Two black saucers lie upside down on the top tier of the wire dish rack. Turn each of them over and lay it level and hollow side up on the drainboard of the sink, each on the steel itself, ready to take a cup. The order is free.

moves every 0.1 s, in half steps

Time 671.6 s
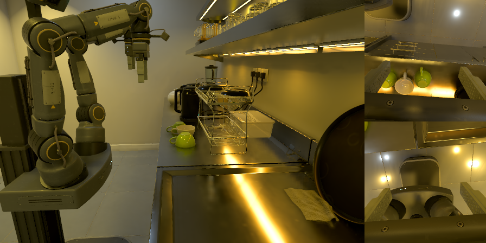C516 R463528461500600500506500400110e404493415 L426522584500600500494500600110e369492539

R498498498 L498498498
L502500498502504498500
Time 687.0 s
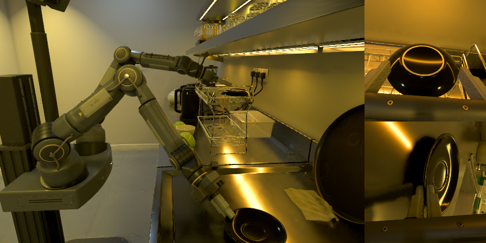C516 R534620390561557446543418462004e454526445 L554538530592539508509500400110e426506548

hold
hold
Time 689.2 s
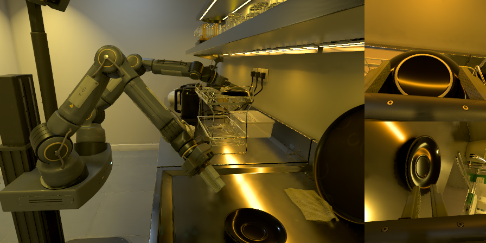C516 R527600396560559446544420461015e439511448 L569544532592539508509500400110e439515546

L498498500500500500460
L496498501500500500460
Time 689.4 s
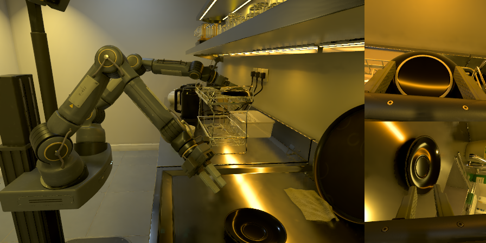C516 R527600396560559446544419461034e439511448 L569544532592538508509500400090e439515546

L498504498500500500460
L498504498500500502490
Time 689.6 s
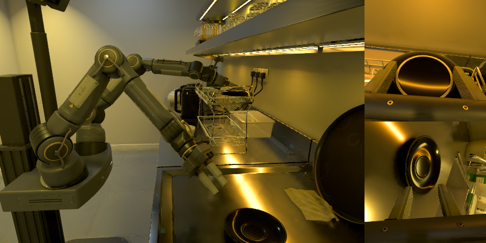C516 R527600396560559446544419461040e439511448 L569544532592538508509500400090e439515546

R498496502502500502500 L498502498500500502490
R495488509506502501500 L498498498500500502490
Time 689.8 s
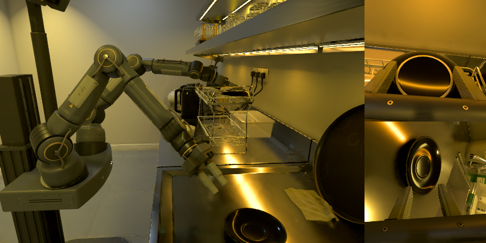C516 R527600397560560447545420460040e439510447 L569544532592539508509500400090e439515546

R487472520514506502500 L492490499
R477456536525510505500 L484480500500500500500
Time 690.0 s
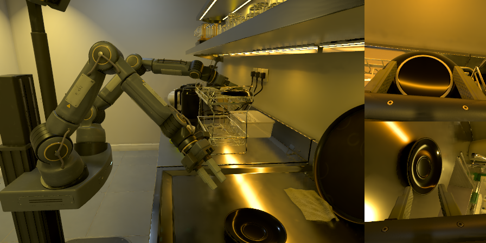C516 R526598398559562448544422456040e436507443 L569544532592539508509500400090e439515546

R470440548535514505500 L462470505
R464430559541516506500 L437466509498500498500
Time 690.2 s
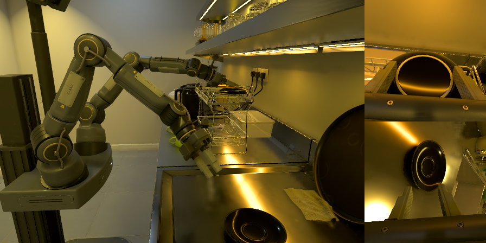C516 R522590405554571455543431442040e429502433 L564540533592539508509500400090e436513547

R463424568544516508500 L413470510494500501500
R461418572546516510500 L392476511490500501500
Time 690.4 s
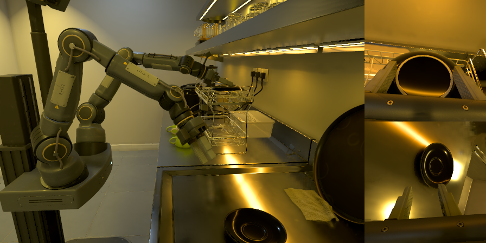C516 R518582412549579464541442429040e423498425 L555537534592540507509497400090e428507549

R461420572544516510500 L391472501482502502500
R461418572546518510500 L397460484473502506500
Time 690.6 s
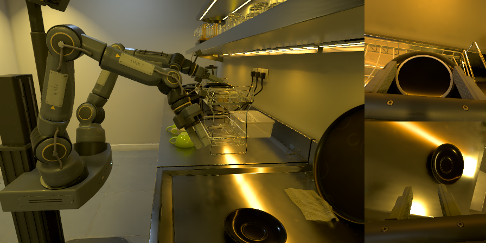C516 R514574419545586474538456419040e417496420 L543535534591541504508490401090e417502552

R463420572545518508500 L413446466463502507500
R465418571545518508500 L424432448455502508500
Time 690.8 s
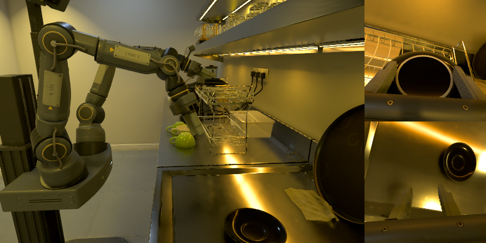C516 R512568425542589483535467412040e413495416 L537531531590543499508481402090e409500555

R463418572545518508500 L431426437449502509500
R465420569544518510500 L434428430447502511500
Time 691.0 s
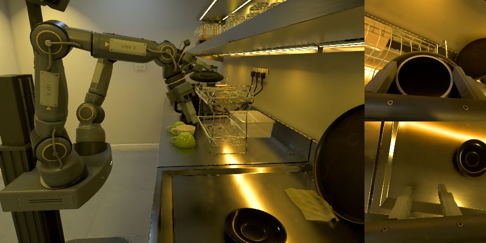C516 R507557434538593499529487405040e410495414 L528522523588546489509460409090e403498556

R465416571544518510500 L433444424445502512500
R465416571545518508500 L430466417445502510500
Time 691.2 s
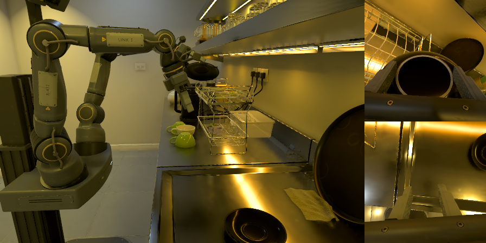C516 R505550440535593508524499403040e409495413 L523517517587546481510447416090e399497557

R465416569545518508500 L427490411447502509500
R465414569544516508500 L422506404447502509500
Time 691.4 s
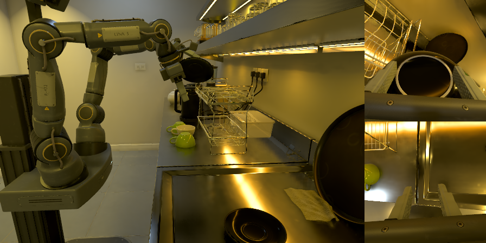C516 R500540449533591524516520403040e407494412 L513517506585544470513429431090e394496557

R465414571544516508500 L426524405447502509500
R465412571545518508500 L435538410447502509500
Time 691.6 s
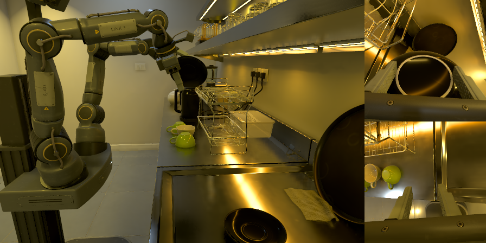C516 R497531457533587536509535407040e405494411 L506520496583540461515417446090e390496557

R467416571544518508500 L451552422447504509500
R471426567540516509500 L469566440449504509500
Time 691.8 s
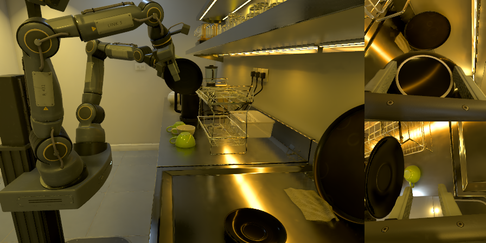C516 R494522464533582547502549413040e404494411 L502526488581534453517409463090e388496557

R480450561533512506500 L486572459457502510500
R493478555525508503500 L498566474467500509500
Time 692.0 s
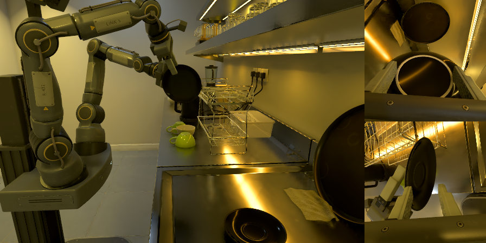C516 R492517470533577554498558419040e403494410 L501534485580530448520405476090e390496557

R502504544514504502500 L502544484476500503500
R509522535 L499522492
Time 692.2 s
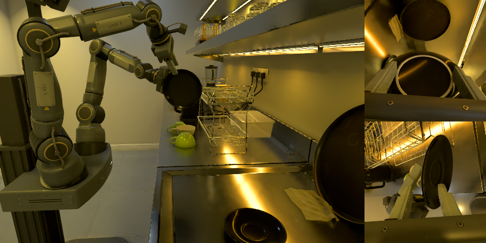C516 R493519474533575557496562421040e403494411 L501538483580527446521404484090e393496556

R509526525 L498508498496500501500
R506520517
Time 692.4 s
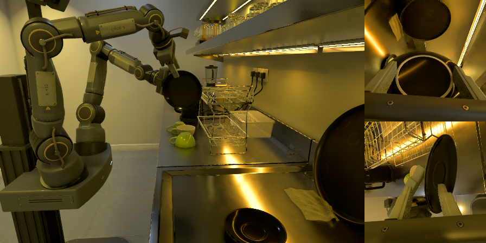C516 R494521477533575557496562421040e404494412 L501539483579527446522404484090e393496556

R503510508
hold
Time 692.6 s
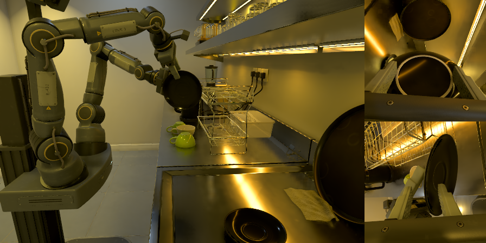C516 R495522478533575557496562421040e405494412 L501539483579527446522404484090e394496556

R498500500
hold
hold
R498498500500500500460
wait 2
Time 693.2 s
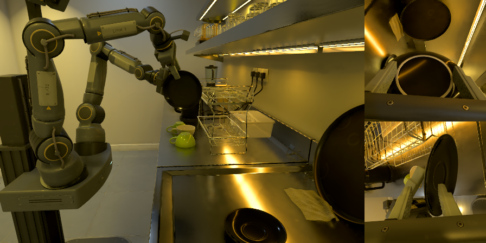C516 R495522478533575557496562421040e405494413 L501539483579527446522404484090e394496556

hold
hold
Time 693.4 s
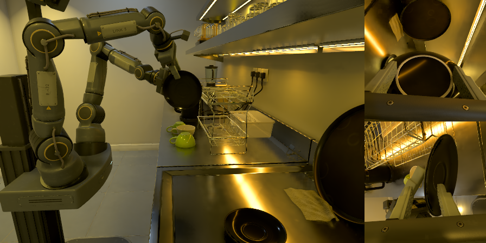C516 R495522478533575557496562421038e405494413 L501539483579527446522404484090e394496556

hold
hold
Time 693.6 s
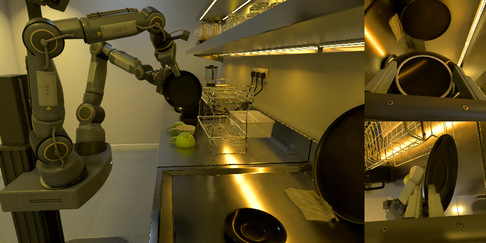C516 R495522478533575557496562421005e405494413 L501538483579527446522404484090e394496556

hold
hold
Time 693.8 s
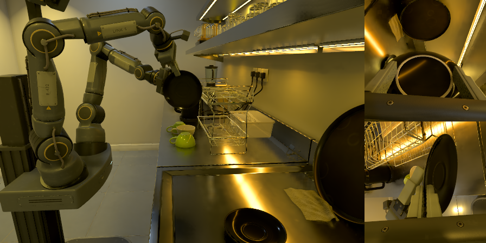C516 R495522478533575557496562422004e405494413 L501538483580527446521404484090e393496556

hold
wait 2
L498498498500502500520
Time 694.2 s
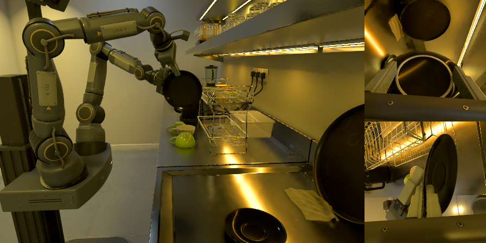C516 R495522478533575557496562422004e405494413 L501538483580527446521404484090e393496556

hold
hold
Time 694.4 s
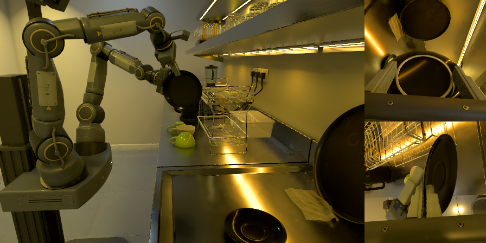C516 R495522478533575557496562422004e405494413 L501538483579527445521404484090e394496557

R496500499
hold
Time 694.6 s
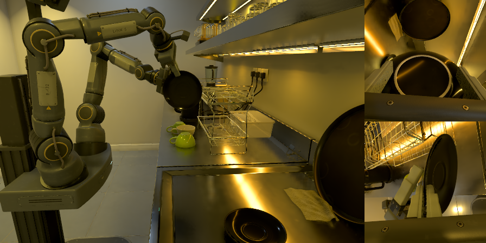C516 R495523478533575557496562421004e405494413 L501538483579527445521404484102e394496557

hold
hold
hold
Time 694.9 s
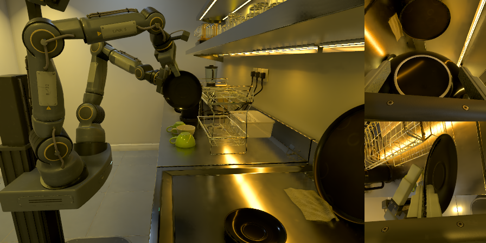C516 R495523478533575557496562421004e405494413 L501538483579527445521404484110e394496557

R497498494500498498500 L498500502
R494502485495496495500 L499498510
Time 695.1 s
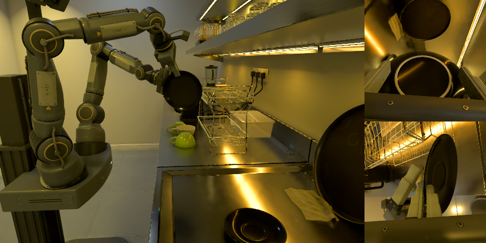C516 R495523477533575557497561421004e405494412 L502538483579527445521404484110e394496557

R492508473491492493500 L497498521
R493514467486488490500 L494496527
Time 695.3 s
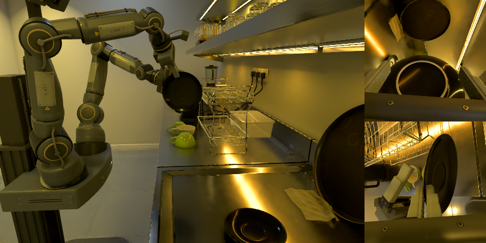C516 R494524474533577555502558418004e404494411 L501538486579527445521404484110e394497559

R495520462484486488500 L490496530
R495522466484486488500 L490494528
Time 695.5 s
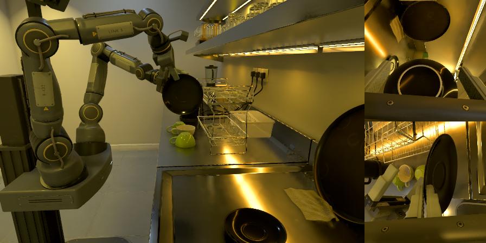C516 R494526471534578553507554416004e403494410 L501538488579527445521404484110e392498562

R500524468484486488500 L484492528
R502526471484486488500 L480492529
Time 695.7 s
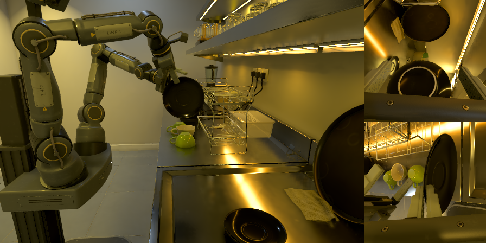C516 R494530467534580549515547413004e402494409 L499537492579527445521404484110e391500566

R504528473484486488500 L478494527
R505530475484486488500 L478494527
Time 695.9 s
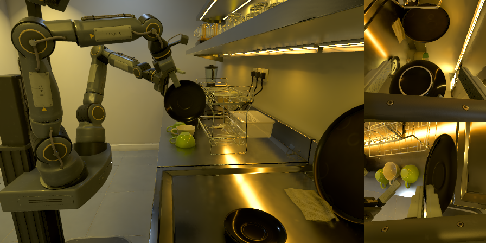C516 R494532465535581547520543412004e402494408 L497537494579527445522404484110e389501569

R510540472480484487500 L476492530498500500500e480526545
R519558465471476480500 L468492535e475534554
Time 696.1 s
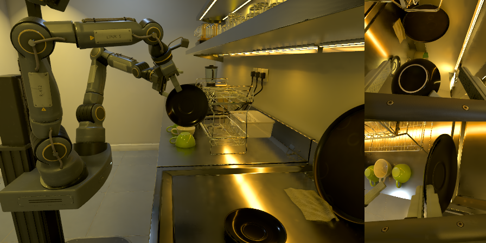C516 R496536462536582544526536410004e402494408 L495537497579527445522404484110e386504573

R527574462464470475500 L468490533
R531582459462468473500 L475490524
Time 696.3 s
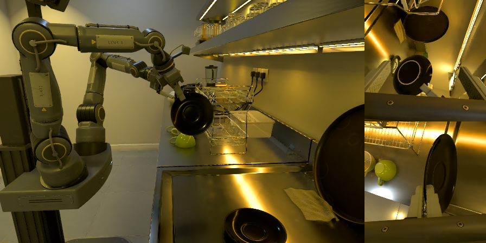C516 R499546458540584536542518411004e403494408 L492535501579527445522404485110e383507579

R531580459462470475500 L485494510
R532582457462468473500 L494498503
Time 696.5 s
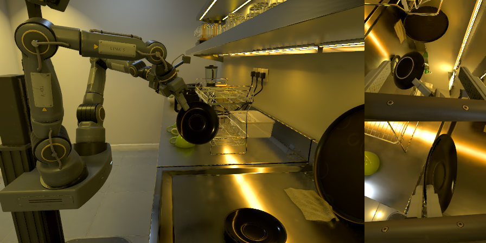C516 R503555453544585529552502415004e404495409 L491535502579527445522404484110e382509581

R533580459462468473500
R533580459462468473500
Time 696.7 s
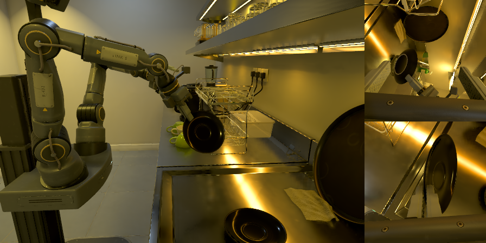C516 R507564449549584523561485422004e406495409 L491535502579527445522404484110e382509581

R531576461462468475500
R531578461462468473500e529504518
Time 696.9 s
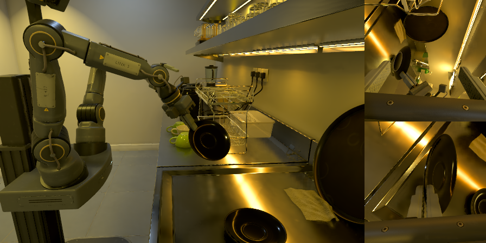C516 R510572445554582518568469433004e409495410 L491535502579527445522404484110e382509581

R533578461462468473500e533504522
R533576461462468473500
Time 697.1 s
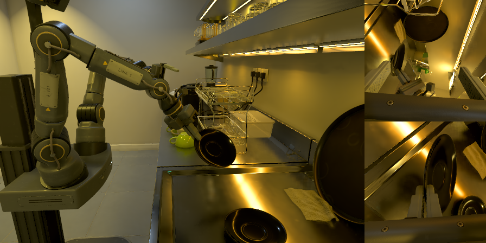C516 R513578443559579515571458443004e412496412 L491535502579527445522404484110e382509581

R533578459462468473500
R533576463462468473500
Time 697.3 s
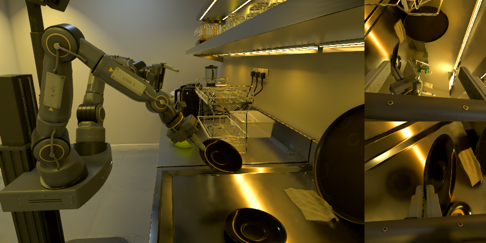C516 R518589437566574511572442462004e417497415 L491535502579527445522404484110e382509581

R532576465464470475500
R530578466464470475500
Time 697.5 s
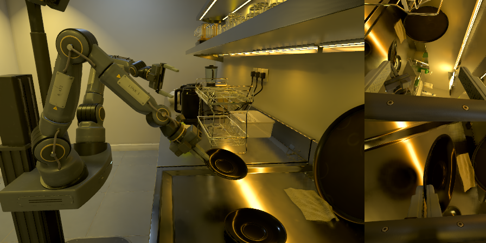C516 R521597434571569509569431479004e423499421 L491535502579527445522404484110e382509581

R527576464466472476500
R525570464471478480500
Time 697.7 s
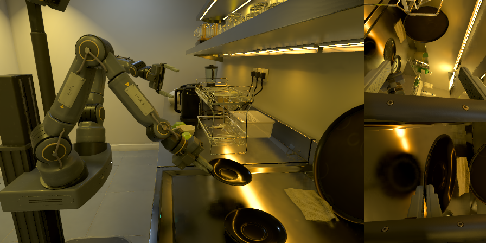C516 R524605431576565509565425494004e431503432 L491535502579527445522404484110e382509581

R520570467477482483500
R515558474486488488500
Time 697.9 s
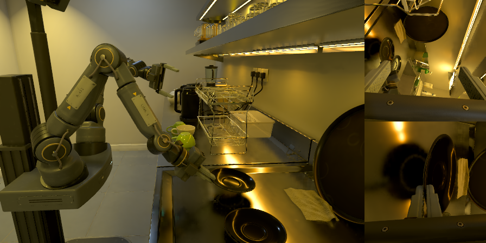C516 R526611428578562509562422501004e440509439 L491535502579527445522404484110e382509581

R507546481491494491500
R503532490495498495500
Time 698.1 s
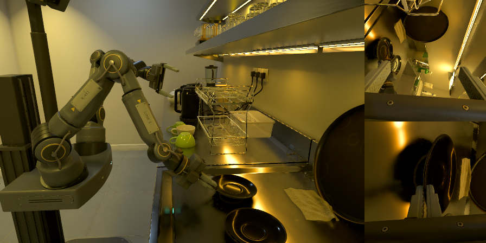C516 R527617426579560509560420507004e445514442 L491535502579527445522404484110e382509581

R500522498
R498516498
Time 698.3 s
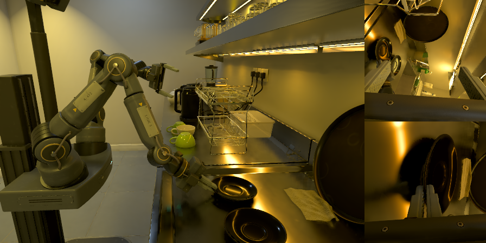C516 R527619426580559509558419507004e447517444 L491535502579527445522404484110e382509581

R498514498
R498512498
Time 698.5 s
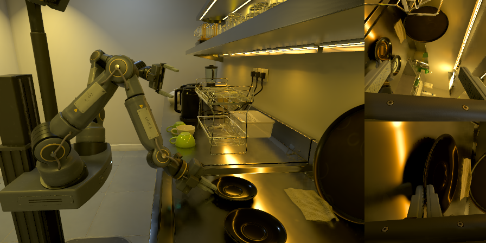C516 R527620426581558509557418506004e448518444 L491535502579527445522404484110e382509581

R498510500
hold
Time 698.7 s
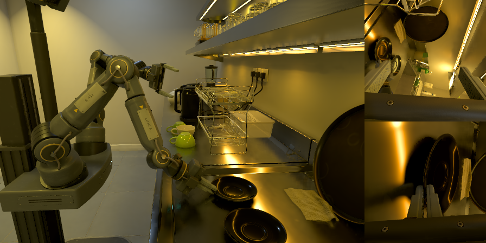C516 R527620426581558510557418506004e449519444 L491535502579527445522404484110e382509581

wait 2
R498502500499500504511
R498500500
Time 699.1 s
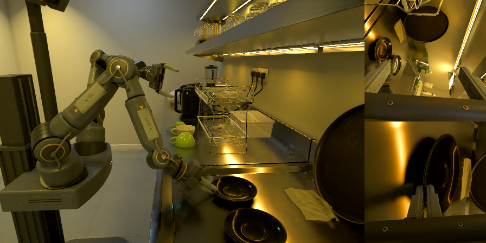C516 R527620426581558510557418506004e449519444 L491535502579527445522404484110e382509581

R498498500
R496494501499500504500
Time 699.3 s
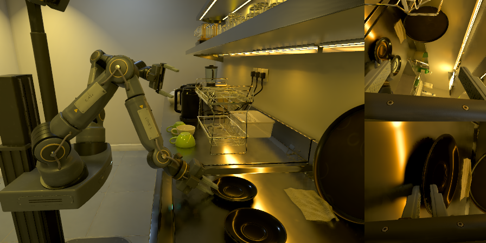C516 R527620426581558509558419506015e448518444 L491535502579527445522404484110e382509581

R490492499
R482484498
